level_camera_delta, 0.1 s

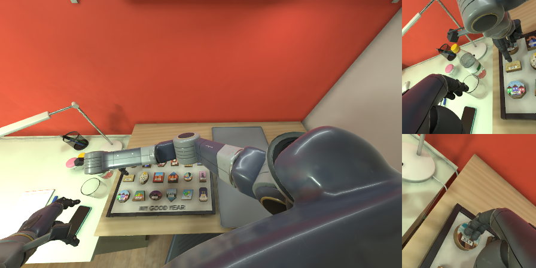R -352 623 282, 0 99 -13, 1 13 99, 56, tips 16 11 125, 24 82 125, 6 81 125, -10 41 64, -22 39 57. L -384 487 43, 0 100 1, 51 0 -86, 96, tips 15 12 123, 21 -106 124, 4 -106 125, -13 -107 122, -28 -104 102. Base. Head -31 52. Camera 673, 0 79 62, 100 0 0

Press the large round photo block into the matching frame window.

R501516499499500500501t500500500i500500500m500501500r500500502l501500502 L501500500 B500500500
